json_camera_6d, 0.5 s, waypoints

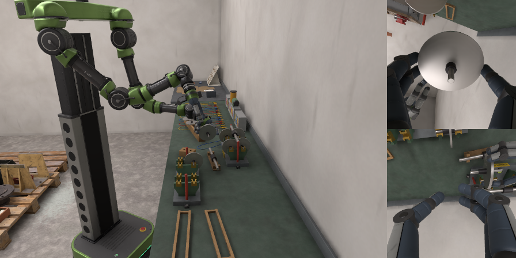R 37 -52 1307, 36 87 33, -1 -35 94, 22, tips 0 -20 145, 12 19 147, -12 19 146. L 78 15 1445, 11 52 -85, 97 13 21, 93, tips 0 55 145, 12 -56 147, -12 -54 147. Base. Camera 1600, -2 -94 -35
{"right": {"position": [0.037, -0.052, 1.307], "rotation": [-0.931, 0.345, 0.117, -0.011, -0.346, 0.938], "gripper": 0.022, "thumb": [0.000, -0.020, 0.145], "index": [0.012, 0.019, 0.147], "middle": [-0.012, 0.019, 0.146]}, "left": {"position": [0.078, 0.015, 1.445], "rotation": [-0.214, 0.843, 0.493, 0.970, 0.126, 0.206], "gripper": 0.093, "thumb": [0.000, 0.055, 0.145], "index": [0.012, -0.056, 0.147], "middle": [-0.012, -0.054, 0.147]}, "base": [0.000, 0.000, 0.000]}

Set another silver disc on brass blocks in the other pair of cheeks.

{"right": {"position": [0.037, -0.052, 1.307], "rotation": [-0.931, 0.345, 0.117, -0.011, -0.347, 0.938], "gripper": 0.021, "thumb": [0.000, -0.020, 0.145], "index": [0.012, 0.019, 0.146], "middle": [-0.012, 0.019, 0.146]}, "left": {"position": [0.060, 0.032, 1.345], "rotation": [-0.317, 0.891, 0.324, 0.948, 0.293, 0.122], "gripper": 0.078, "thumb": [0.000, 0.034, 0.145], "index": [0.012, -0.039, 0.147], "middle": [-0.012, -0.039, 0.148]}, "base": [0.000, 0.000, -0.001]}
